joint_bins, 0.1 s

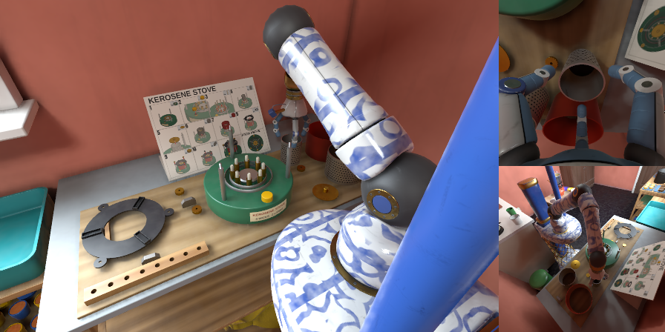R joints -9 54 -46 83 42 61 -18, 573 -175 893, 0 0 -100, 89 -46 0, 89, tips 0 -53 146, 45 26 147, -45 26 147. Torso joints 539. Base. Camera -107 336 1366, 73 -36 -58, -46 -89 -3

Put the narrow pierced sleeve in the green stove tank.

129 130 130 129 129 125 127 124 128 131 128 126 126 128 130 126 128 128 128 128 128
